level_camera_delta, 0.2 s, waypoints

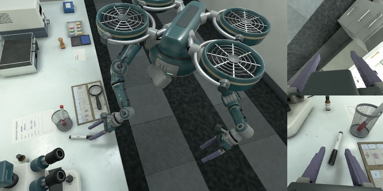R -201 867 379, -79 57 -22, -24 4 97, 51. L 376 882 294, -60 77 -22, -23 -43 -88, 80. Camera 918, 6 81 59, 100 -8 0

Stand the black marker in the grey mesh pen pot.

R504510498504496504500 L500500500500500500500
